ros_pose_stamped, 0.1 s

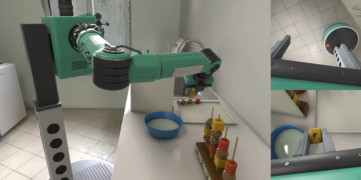R 412 -560 1091, 27 50 -82, 88 -47 1, 26. L 441 513 1218, 0 0 -100, 0 -100 0, 110. Base. Camera -229 -1082 1409, 51 78 -36, 84 -55 -1
right_pose: {position: {x: 0.4119, y: -0.5597, z: 1.0906}, orientation: {x: -0.817, y: -0.493, z: -0.259, w: 0.151}}
right_gripper: {position: 0.0257}
left_pose: {position: {x: 0.4414, y: 0.5132, z: 1.2178}, orientation: {x: 1.000, y: 0.000, z: -0.001, w: 0.000}}
left_gripper: {position: 0.1100}
base: {forward: 0.0000, left: 0.0000, turn_left: 0.000}

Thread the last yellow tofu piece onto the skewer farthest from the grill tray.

right_pose: {position: {x: 0.3759, y: -0.6013, z: 1.1201}, orientation: {x: -0.879, y: -0.371, z: -0.275, w: 0.117}}
right_gripper: {position: 0.0254}
left_pose: {position: {x: 0.4417, y: 0.5135, z: 1.2175}, orientation: {x: 1.000, y: 0.000, z: 0.000, w: 0.000}}
base: {forward: 0.0001, left: 0.0001, turn_left: 0.000}
